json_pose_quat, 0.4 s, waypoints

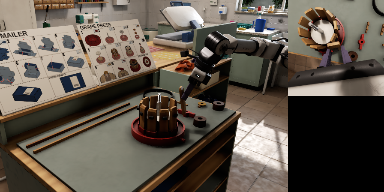R 661 72 1045, 38 16 -91, 38 -93 -1, 31. Base. Camera 182 882 1412, 60 -71 -37, -76 -65 2
{"arm": {"position": [0.661, 0.072, 1.045], "rotation": [0.043, -0.959, -0.188, -0.205], "gripper": 0.031}, "base": [0.000, 0.000, 0.000]}

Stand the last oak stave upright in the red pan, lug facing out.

{"arm": {"position": [0.650, 0.101, 1.030], "rotation": [0.092, -0.908, -0.293, -0.285], "gripper": 0.000}}
